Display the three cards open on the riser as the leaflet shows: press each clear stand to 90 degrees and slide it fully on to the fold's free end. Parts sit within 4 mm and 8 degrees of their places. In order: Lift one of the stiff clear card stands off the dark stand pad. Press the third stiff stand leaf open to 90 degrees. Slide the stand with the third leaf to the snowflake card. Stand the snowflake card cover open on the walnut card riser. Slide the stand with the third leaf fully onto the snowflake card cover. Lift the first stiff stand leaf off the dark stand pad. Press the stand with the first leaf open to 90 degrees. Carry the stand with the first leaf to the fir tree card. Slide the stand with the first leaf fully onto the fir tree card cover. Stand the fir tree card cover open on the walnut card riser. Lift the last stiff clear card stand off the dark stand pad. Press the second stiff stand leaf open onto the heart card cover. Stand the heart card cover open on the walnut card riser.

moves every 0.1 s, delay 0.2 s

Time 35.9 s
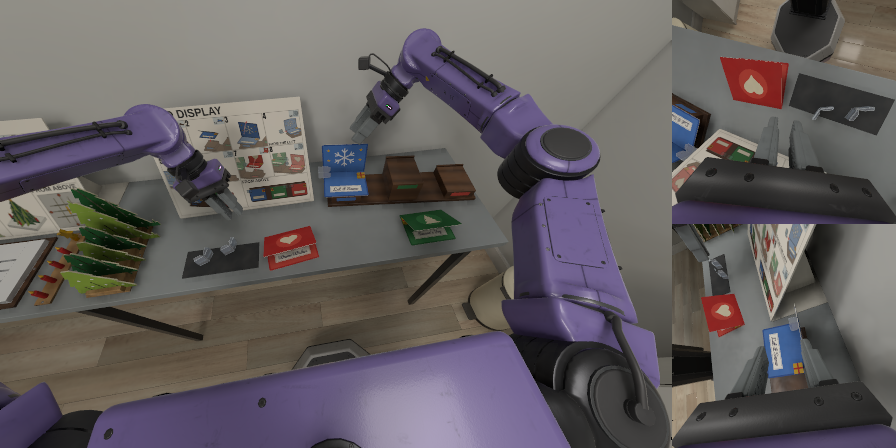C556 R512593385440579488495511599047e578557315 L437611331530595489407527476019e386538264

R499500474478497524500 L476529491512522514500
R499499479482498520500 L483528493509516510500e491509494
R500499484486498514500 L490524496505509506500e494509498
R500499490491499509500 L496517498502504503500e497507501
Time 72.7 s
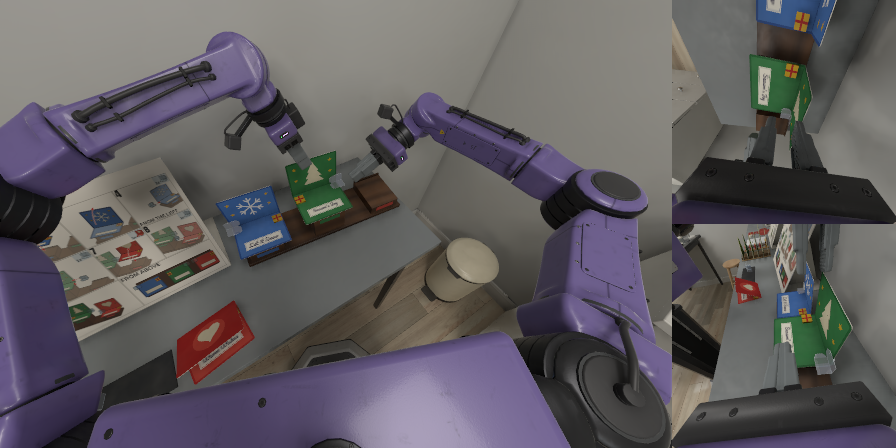C556 R510599351424552462453495588000e601569305 L481588351532594514457501590025e405545285

R504470473 L511499434e479489478
R504474476 L510500440
R503480482 L507500451
R502485486 L505500463
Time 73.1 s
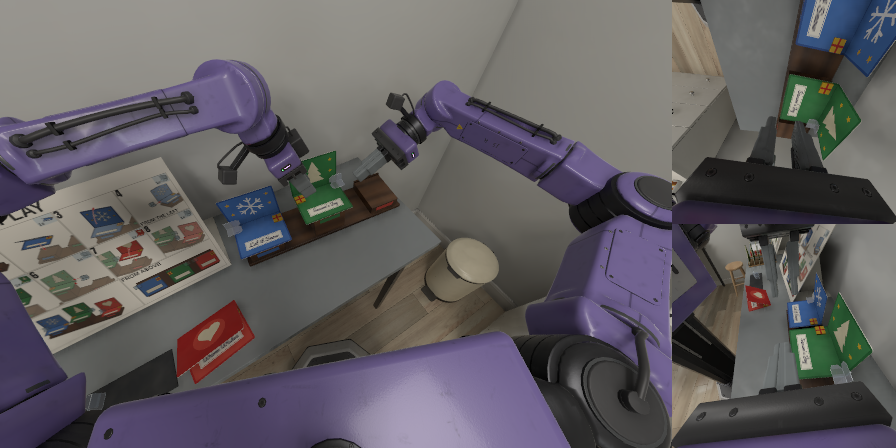C556 R511589341424553462453495588000e608566300 L485587329532594515457500590025e396541278

L503500478
R501496496
R500499499500500500500
hold
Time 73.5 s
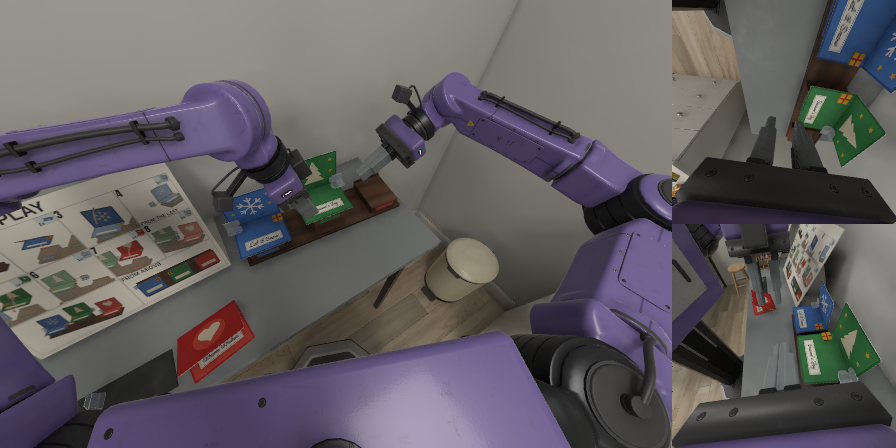C556 R512584337424552462453495588000e610564297 L486587318532594515457501590025e393538273

R500500500
hold
B500500502
B499500507
B497500516
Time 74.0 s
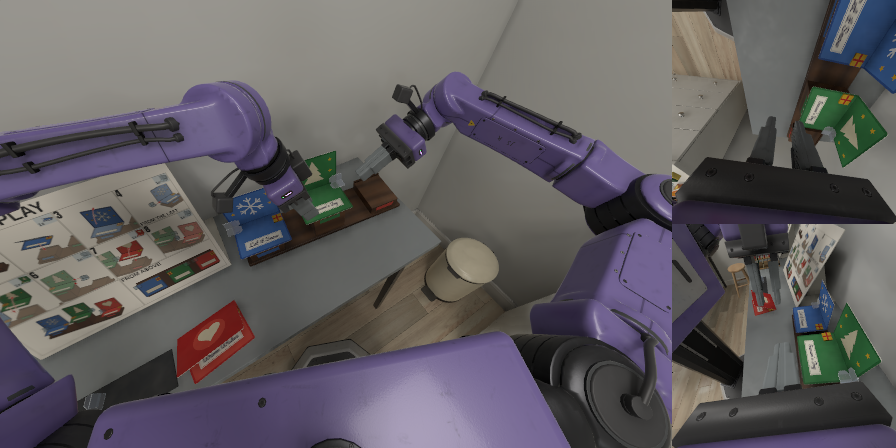C556 R512584337424552462453495588000e611564297 L486588317532594514457501590025e393538273

B495500525
B493500535
R498499499 B492500543
L499500499 B490500551
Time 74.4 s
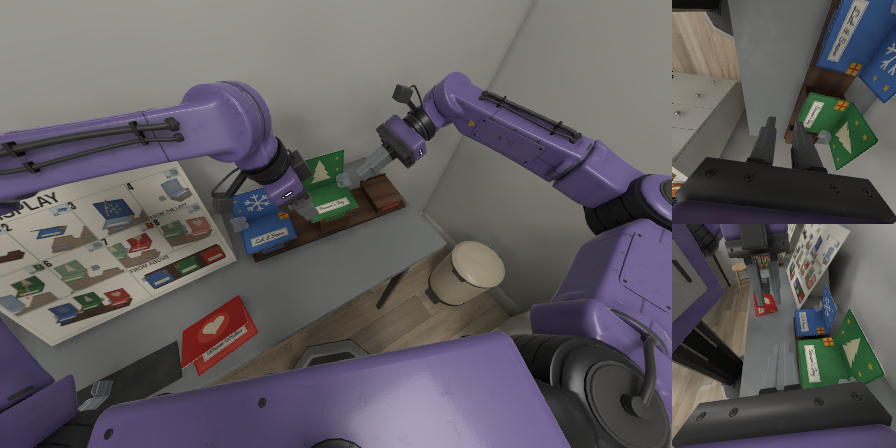C556 R512584337424552462453495588000e611564296 L486588317532594514457501590025e394538274

B489499558
R499500500 L499500499 B488499565
B487499571
B485499576
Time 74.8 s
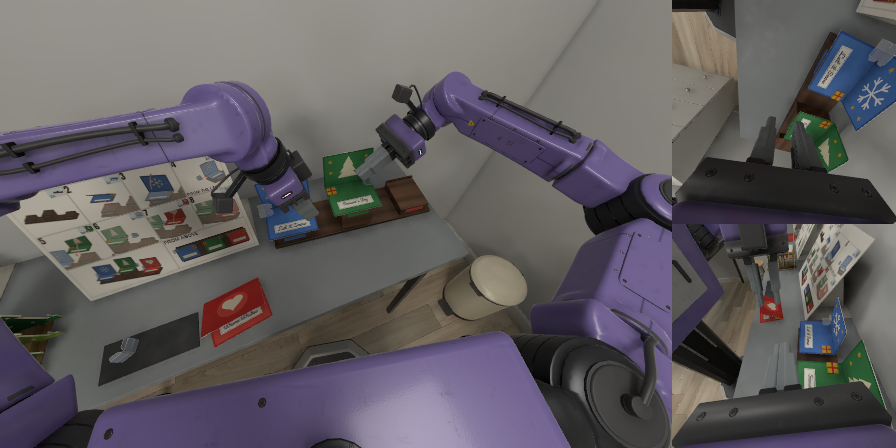C556 R512584337424552462453495588000e612564295 L486588317532594514457501590025e394538276

B484499582
B484499586
B483498589
L499500500500499500500 B483498591
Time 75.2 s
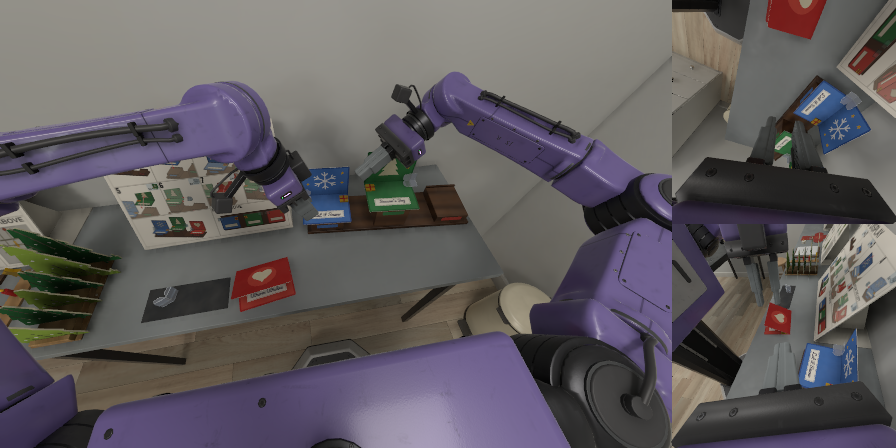C556 R512584337424552462453495588000e613564294 L486588317532594514457501590025e394538277

B482498592
B482498591
R500500499 B482498591
B483498589
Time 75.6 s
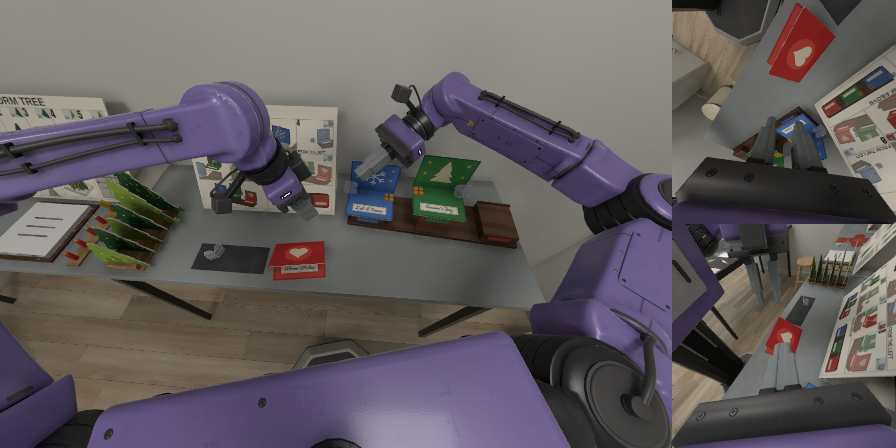C556 R512584337424552462453495588000e613564294 L486588317532594514457501590025e395538277

B484498586
B484498582
B485498578
B486499573
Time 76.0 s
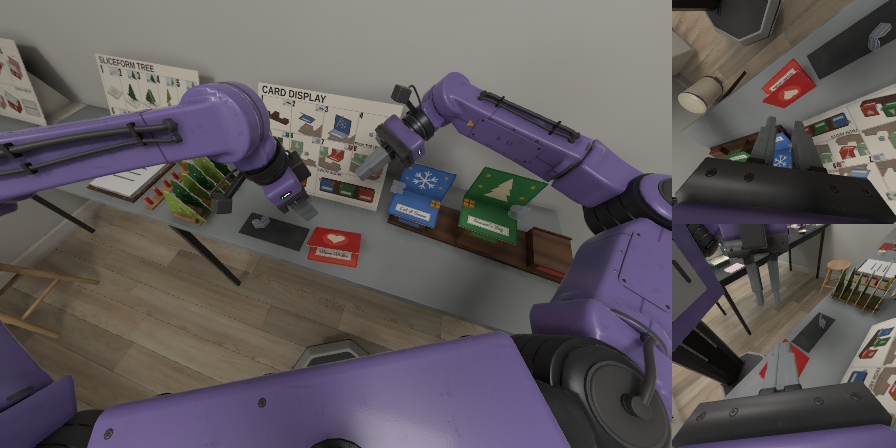C556 R512584337424553462453495588000e613564294 L486588317532594514457501590025e395538277

B487499567
L501500500 B488499560
R501500500 B489499553
B491499546
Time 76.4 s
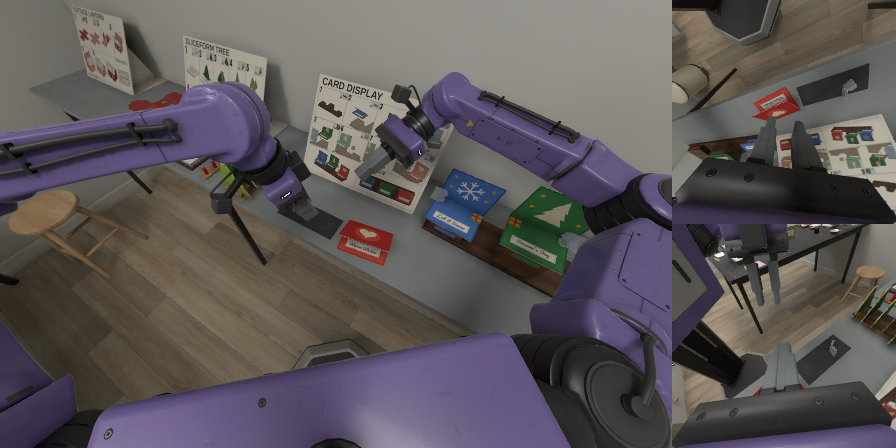C556 R512584337424553462453495588000e612564295 L486588317532594514457501590025e394538276

B492499538
R501500500 B494499529
L501500501500501500500 B496499520
R502500500 B498499512
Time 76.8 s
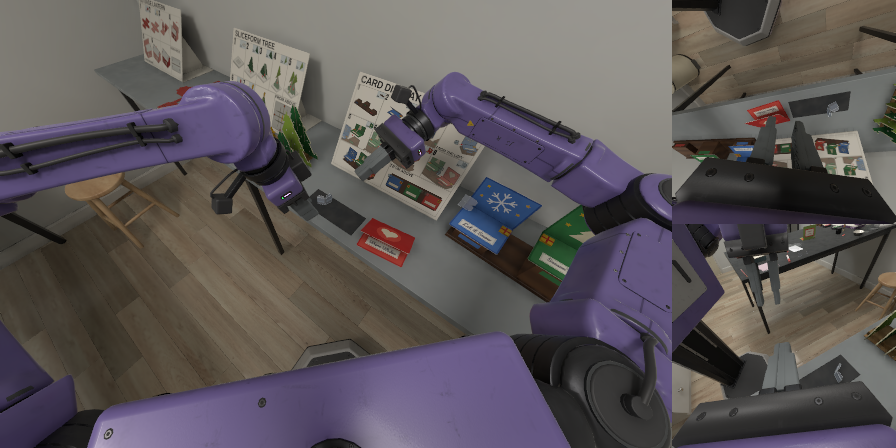C556 R512584337424553462453495588000e611564296 L486588317532594514457501590025e394538274

R502500501 L502500501
hold
hold
hold
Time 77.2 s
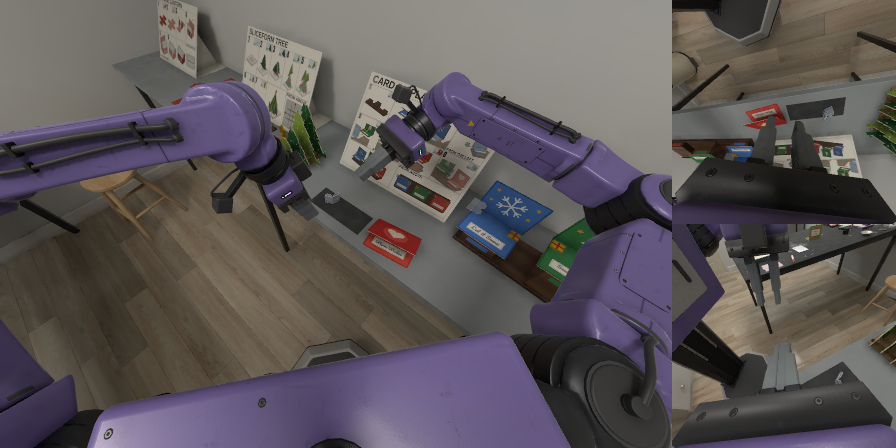C556 R512584337424553462453495588000e611564297 L486588317532594514457501590025e393538273

hold
B500500500
R498500500
R494501498499499499500
R485503496497499498500e490490508
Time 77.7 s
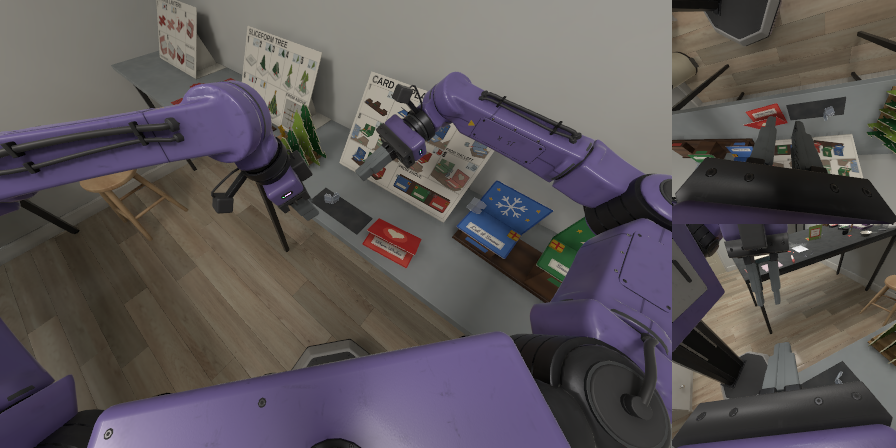C556 R512584337424552462453495588000e611564297 L486588317532594514457501590025e393538273

R476506494495498496500e483484513
R468510493494498493500e475475517
R464515493493499489500e468467518
R464519496494501486500e462459516
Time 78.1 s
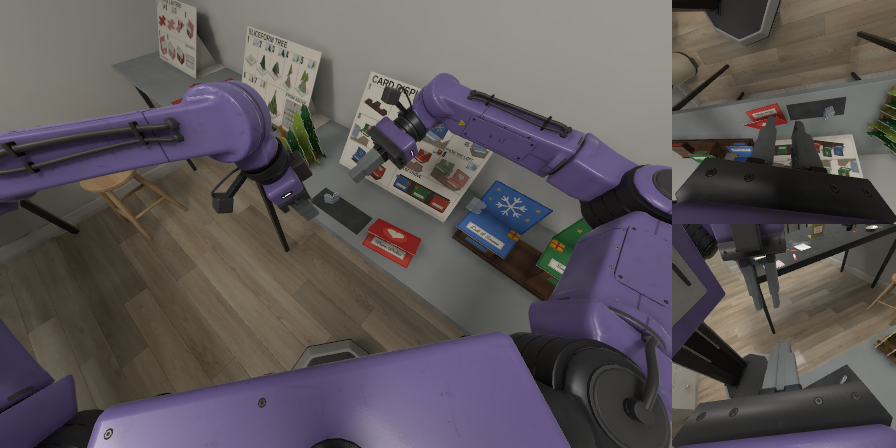C556 R507585336426553459451500587000e608561299 L486588317532594514457501590025e393538273

R469523501495505482500e458453512
R478524509498508480500e455447505
R489523518502512478500e455444498
R501519527505515478500e456444490
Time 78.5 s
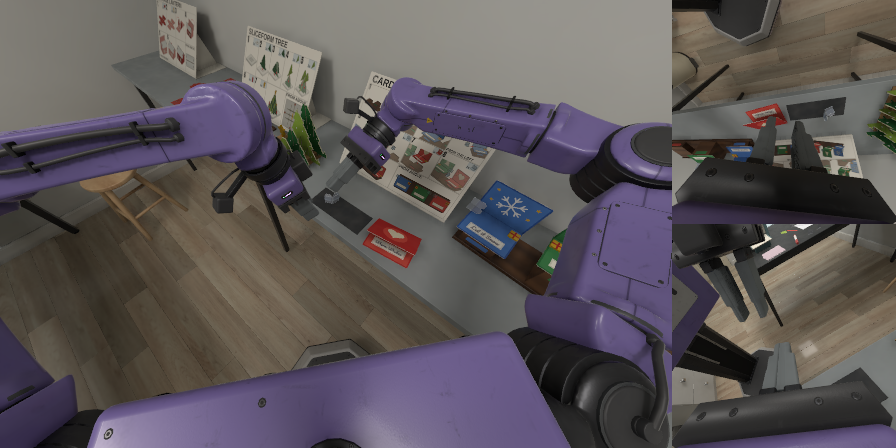C556 R496591334435561455453514587000e597550304 L486588317532594514457501590025e393538273

R511513534508517479500e460449485
R518506537510517481500e464455481
R520500536510515485500e471463481
R519496529509512489500e478472484
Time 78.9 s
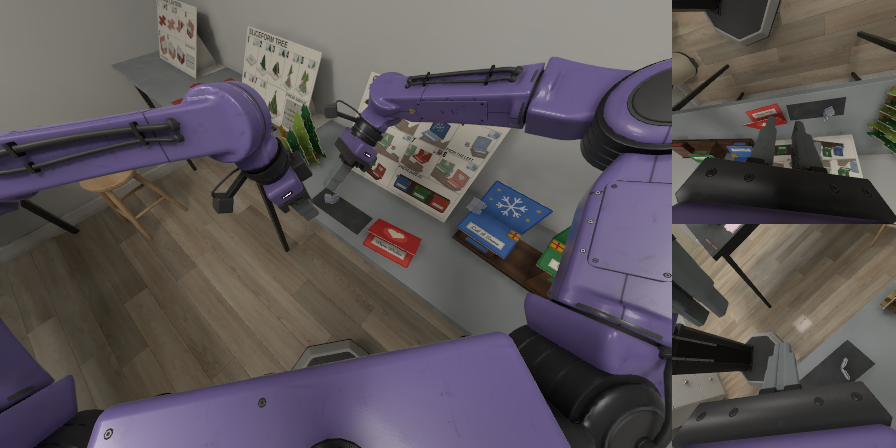C556 R496598343445577468472519594000e582532303 L486588317532594514457501590025e393538273

R513496519506508493500e486482488
R507497510504505496500
hold
hold
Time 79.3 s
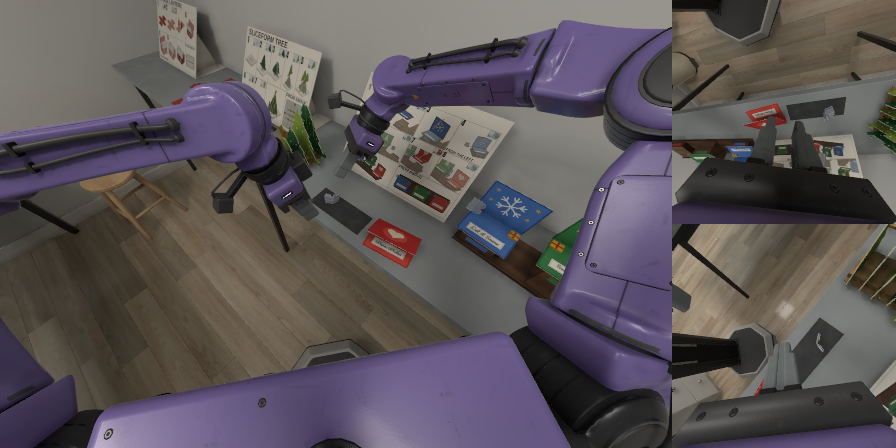C556 R501597352452586482487513598000e574522298 L486588317532594514457501590025e393538273

hold
R498506503500501497519 L498502501494496499522
R496512506500504494500 L497505502488491498500
R493521510500507489500 L495509504480485496500
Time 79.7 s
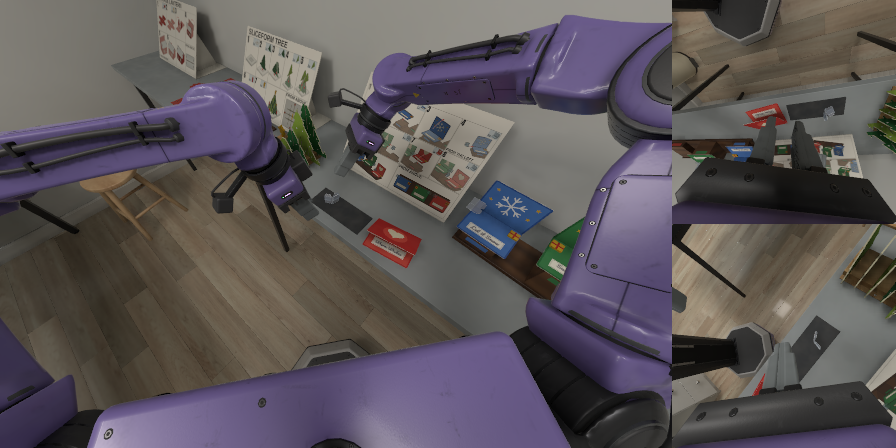C556 R501597353453587484488512599000e573521297 L486588317532594514457501590025e393538273

R491527514500509486500 L493511505475481495500
R490531516500510483500 L492511506472479495500
R489533517500511482500 L492511506471479495500e503512510
R489535517501512481500 L493511506471479495500e503514511
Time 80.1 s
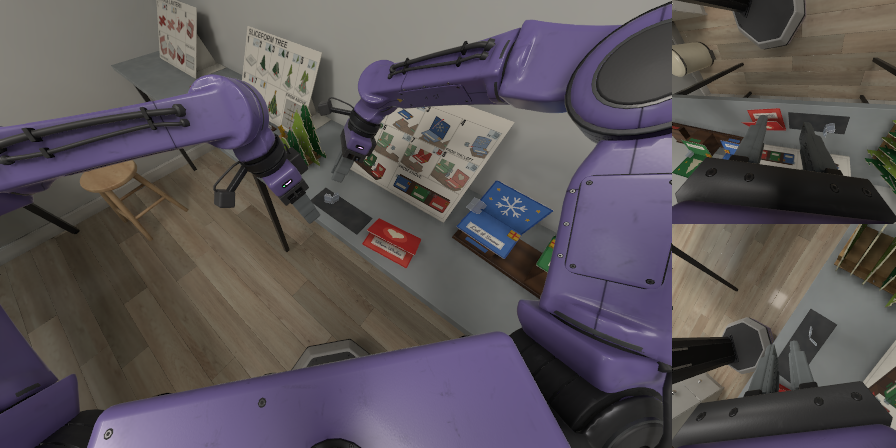C556 R499603356462592486497513599019e566521299 L485590318535594499444522580047e394539274

R489534517501512481500 L494511506470478495500e502515510
R489532516501511482500 L494510507470478495500e501515509
R490530515501510484500 L494510507471478495500
R491526512501509487500 L494508507473480495500
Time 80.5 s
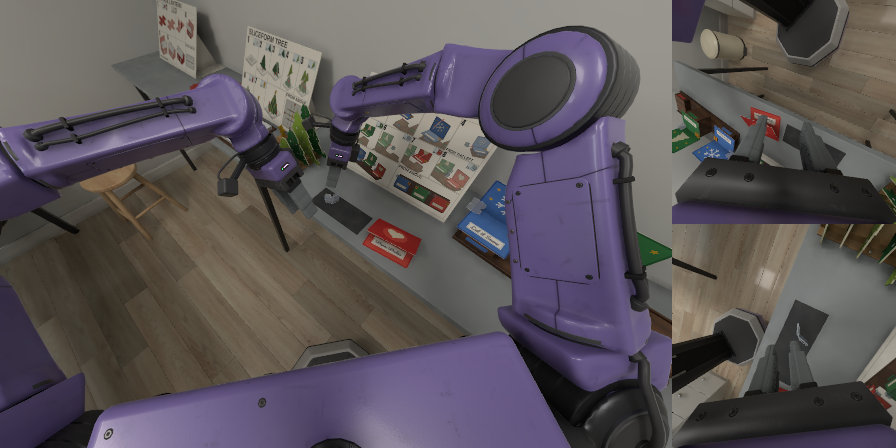C556 R496615362481598490513513598019e549526302 L482594320543587477429548552047e395543278

R493523510501508489500 L495508506475481495500
R495518506501505492500 L496506505480485496500
R497513504500503495500 L497505504485489497500
R499508502 L499502503491494498500
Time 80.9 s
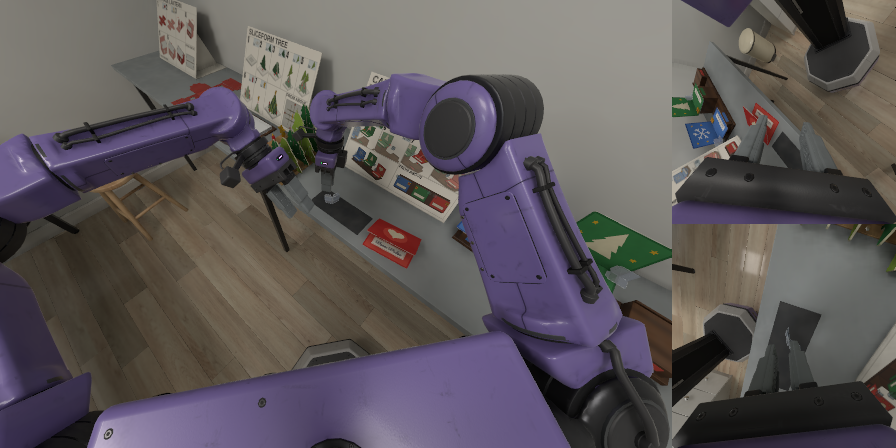C556 R493623366495600491524510597019e537534304 L481597322554575463424563517047e395547280

L500501501
hold
hold
hold
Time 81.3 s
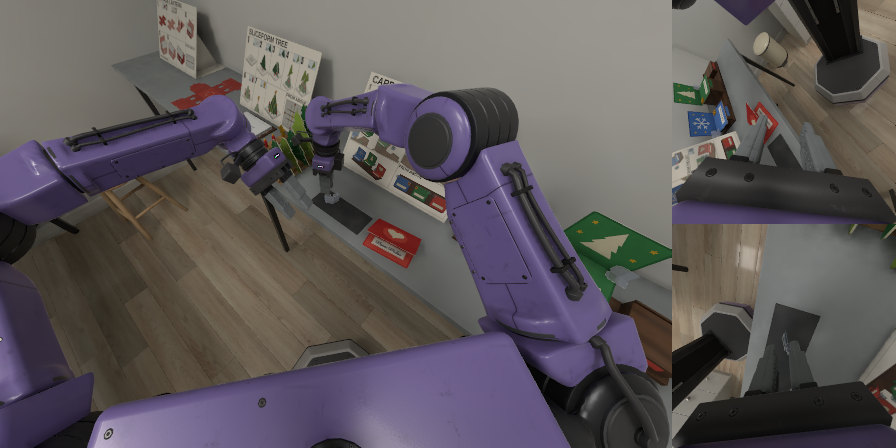C556 R493626366498600491526509596019e534538305 L480598324559570460425566505047e395550281

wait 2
R499507500500501500500
R498515499500502500500
R498520499
R498521499
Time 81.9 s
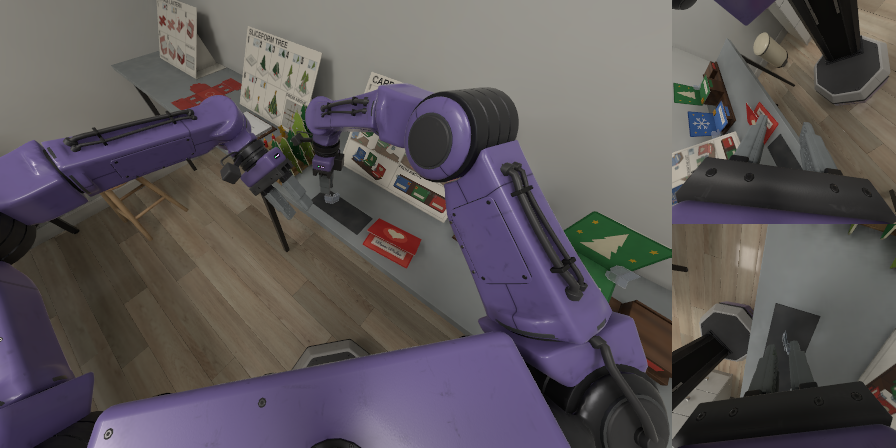C556 R493626366498600491526509596019e534538305 L480598323559570460425566505047e395550281

R499519499
R500517499 L500500500
R500511499
hold
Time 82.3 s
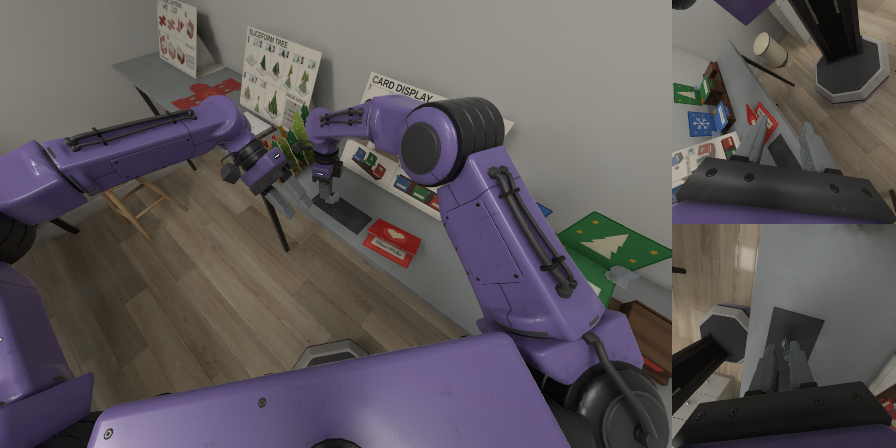C556 R492633366498600491528509596019e533541306 L480598323559570460425566505047e395550281

hold
R500501499501500500481
hold
hold
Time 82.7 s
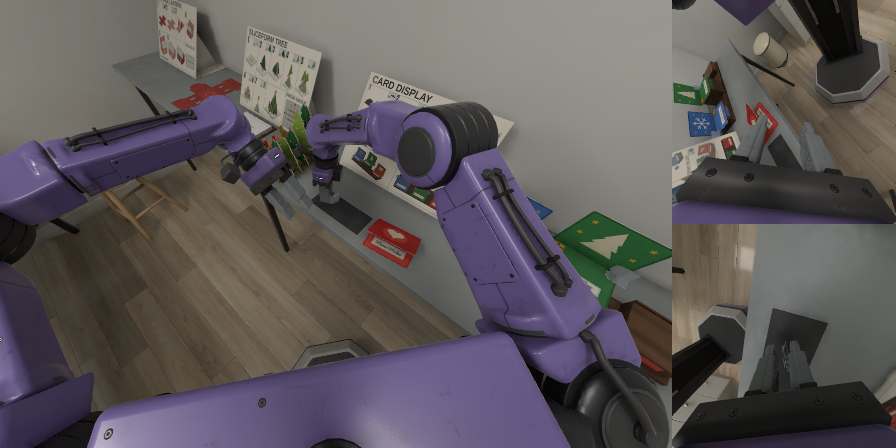C556 R492636366498600491528509596019e532542307 L480598324559570460425566505047e395550281

hold
hold
hold
R500486500 L501500502494495499500
